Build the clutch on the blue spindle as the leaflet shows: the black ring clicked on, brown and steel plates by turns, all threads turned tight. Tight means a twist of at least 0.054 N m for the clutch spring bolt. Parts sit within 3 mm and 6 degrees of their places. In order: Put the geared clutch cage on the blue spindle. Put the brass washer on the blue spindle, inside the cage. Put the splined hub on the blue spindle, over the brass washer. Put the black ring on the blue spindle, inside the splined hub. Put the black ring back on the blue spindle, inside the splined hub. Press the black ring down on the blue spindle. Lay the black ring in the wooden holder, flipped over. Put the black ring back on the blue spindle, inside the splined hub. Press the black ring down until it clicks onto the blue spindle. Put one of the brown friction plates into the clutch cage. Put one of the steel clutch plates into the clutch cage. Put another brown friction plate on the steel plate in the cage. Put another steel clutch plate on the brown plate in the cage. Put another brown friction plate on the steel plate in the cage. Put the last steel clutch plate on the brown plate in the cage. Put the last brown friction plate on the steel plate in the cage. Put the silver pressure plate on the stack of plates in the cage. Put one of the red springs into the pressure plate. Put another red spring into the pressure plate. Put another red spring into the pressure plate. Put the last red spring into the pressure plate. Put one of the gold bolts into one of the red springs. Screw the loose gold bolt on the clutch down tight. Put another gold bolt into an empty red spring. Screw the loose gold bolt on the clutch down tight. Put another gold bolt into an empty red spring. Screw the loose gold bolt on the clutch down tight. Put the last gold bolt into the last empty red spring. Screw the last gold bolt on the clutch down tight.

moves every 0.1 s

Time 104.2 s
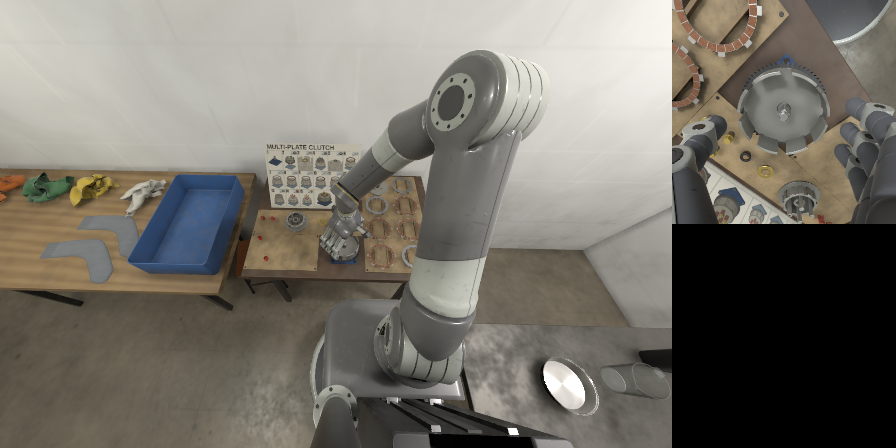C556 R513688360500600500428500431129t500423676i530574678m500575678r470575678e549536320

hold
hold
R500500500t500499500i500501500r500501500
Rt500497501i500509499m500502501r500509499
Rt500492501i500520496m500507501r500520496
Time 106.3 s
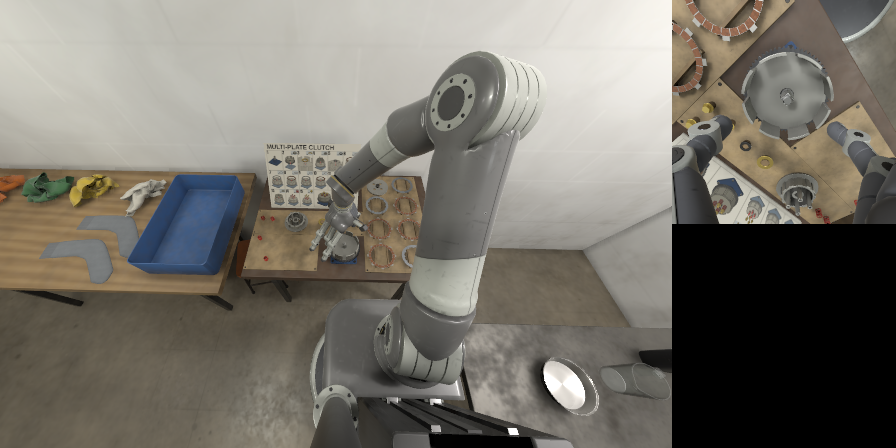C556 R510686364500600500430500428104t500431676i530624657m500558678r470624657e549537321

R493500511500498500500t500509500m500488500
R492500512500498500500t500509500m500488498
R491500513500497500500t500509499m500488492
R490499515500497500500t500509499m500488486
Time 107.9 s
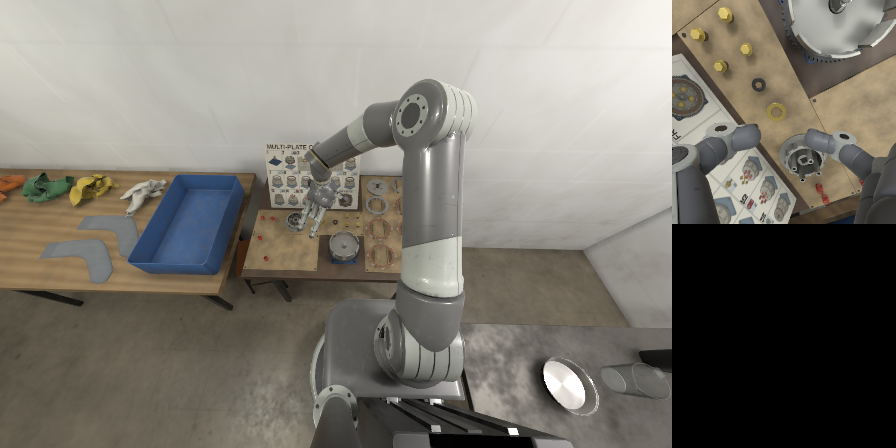C556 R492686391500600500445499417042t500464661i530624658m500530659r470623659e544552337

R494500510501498500500t500499499m500501500
R494503508t500500497m500504501
R495508507500499500500t500501497r500502498
R497518506500499500500
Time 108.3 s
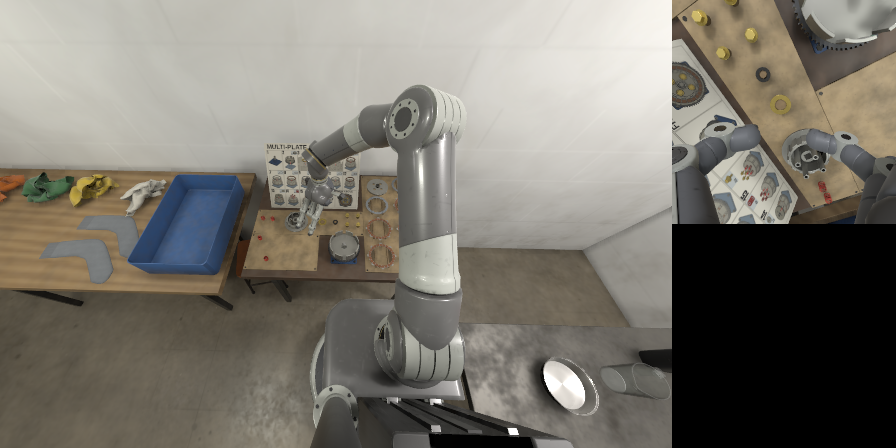C556 R490689395500600500447500415046t500464658i530624657m500533660r470623659e542555340

R497529505
R497536503i500500501r500503497
R499537502
R500528501i500500501
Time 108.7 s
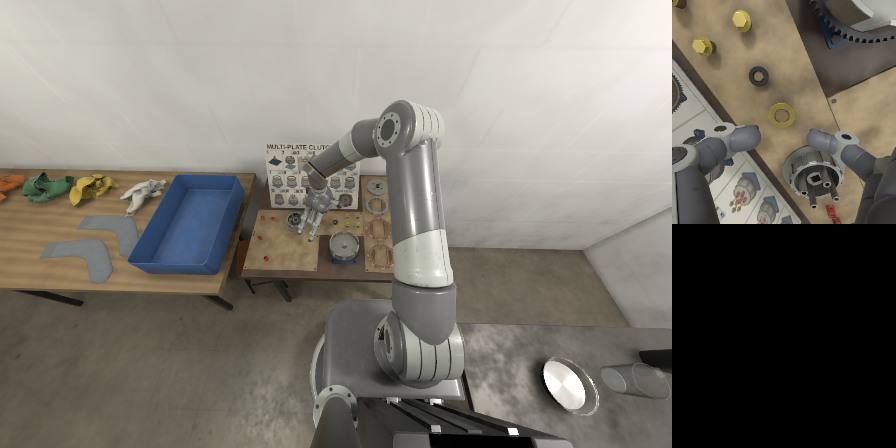C556 R489704396500600499447500415046t500464658i530625657m500533660r470622659e539564346

R500517501501499500500
R500507500
Ri500501499
Ri500502498
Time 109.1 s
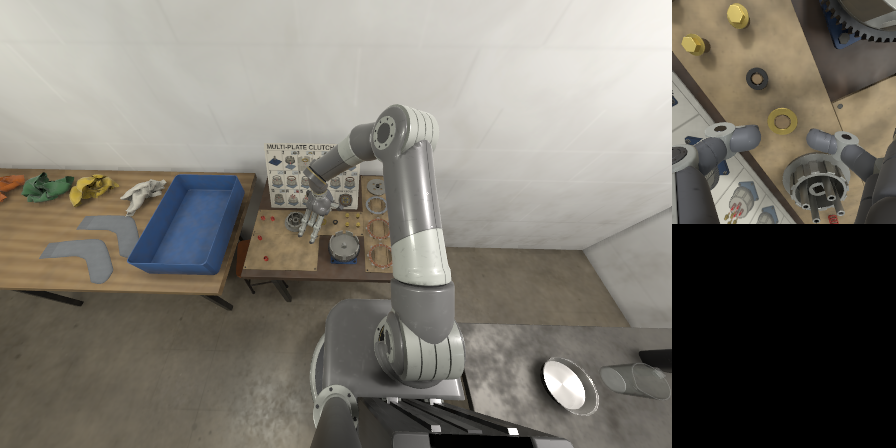C556 R489707396500600500448500415046t500464658i530623659m500533660r470622659e538567348

hold
R500501500
R500506500
R500511500
R500514500
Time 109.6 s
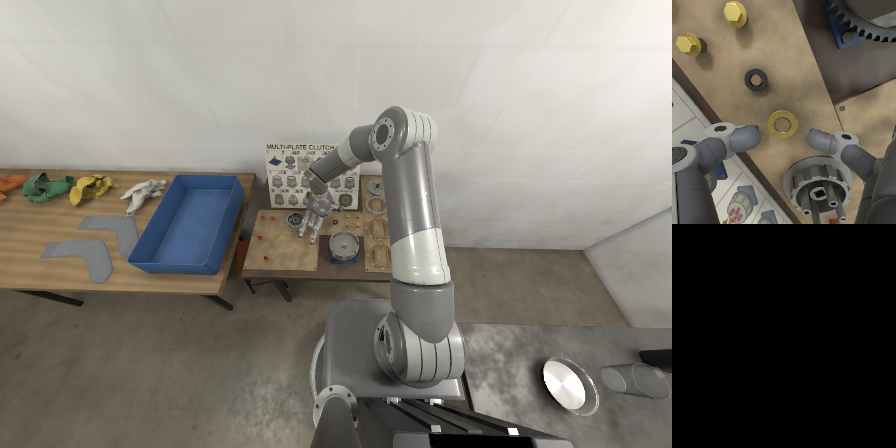C556 R489710396500600500448500415046t500464658i530623659m500533660r470622659e537569349

R500513500
R500509500
R500505500
hold
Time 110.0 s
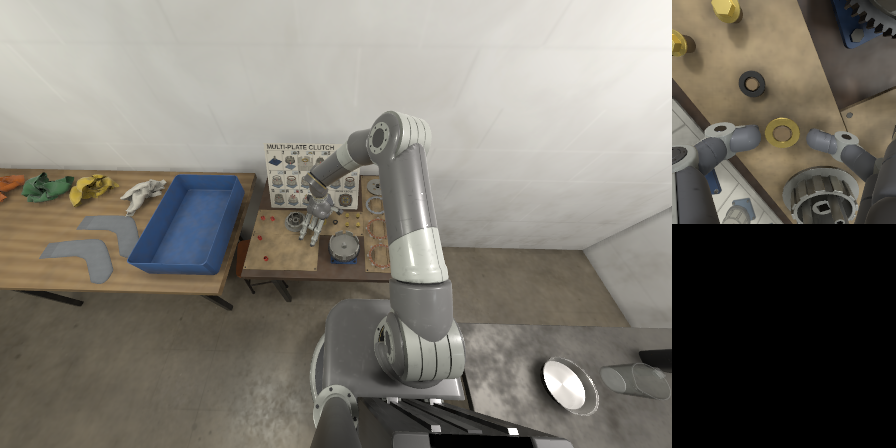C556 R489714396500600500448500415046t500464658i530623659m500533660r470622659e536572350

hold
hold
Rt500503500i500502498m500495500r500502498
hold
Rt500504500
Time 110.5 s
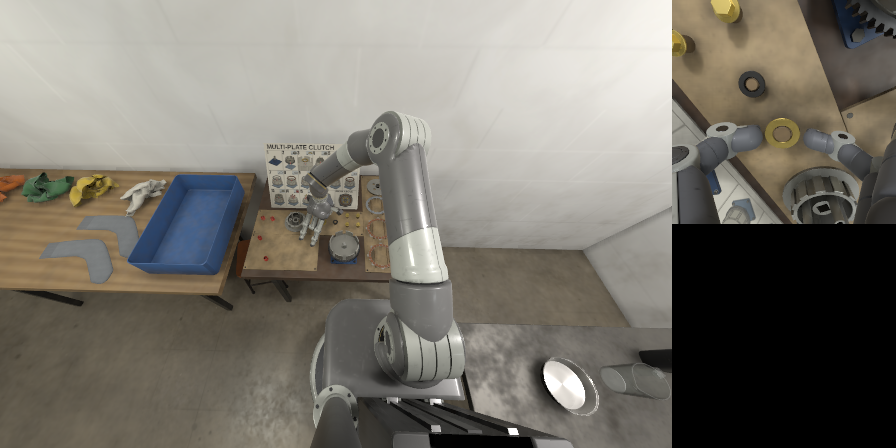C556 R489714396500600500448500415040t500466658i530622659m500529660r470621660e536571350

Rt500506500m500495500r500503497
hold
Rt500504500m500496500
Rt500503500m500496500
Rt500503500m500496501
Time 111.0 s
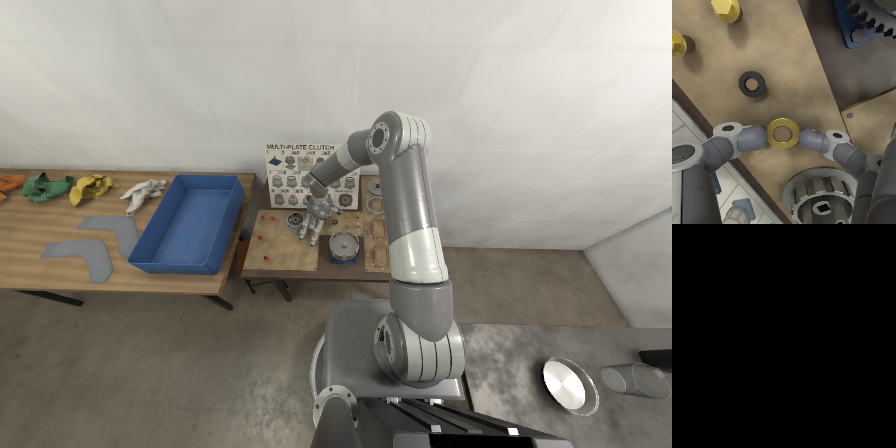C556 R489714396500600500448500415030t500471658i530622660m500525660r470621661e536571350

Rt500499500m500499500
Rt500501498i500500499m500496498r500502499
R501497500i500496503r500497502
R501490499500501500500t500503499i500494505m500495498r500494505
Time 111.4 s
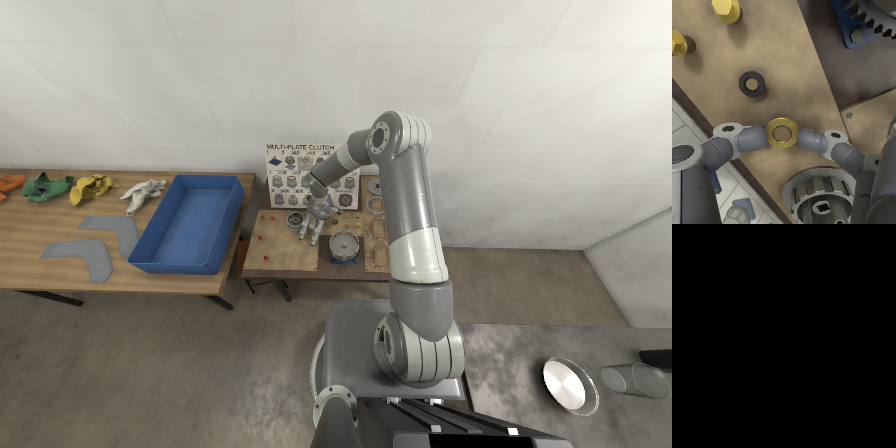C556 R489714396500600500448500415028t500472657i530618663m500523659r470620661e537571350

R503477495500504501500i500495504r500492506
R508464487499510500500i500497502r500492506
R515456478499518500500
R521456468500526500500r500494504
